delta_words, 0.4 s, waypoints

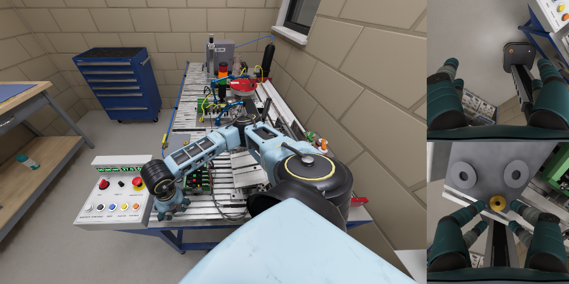R -139 539 185, 0 100 -1, 85 0 52, 35, tips 18 -26 131, 19 26 131, -19 26 131, -19 -26 131. L -443 269 -69, 0 100 0, 70 0 72, 112, tips 19 66 131, 19 -66 131, -19 -66 131, -19 66 131. Base. Head -46 46. Camera 573, 0 72 70, 100 0 0

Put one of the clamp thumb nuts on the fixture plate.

R down 8 tipaway 0 close 8t500507500i500494500m500494500r500506500 L right 0 tipaway 0
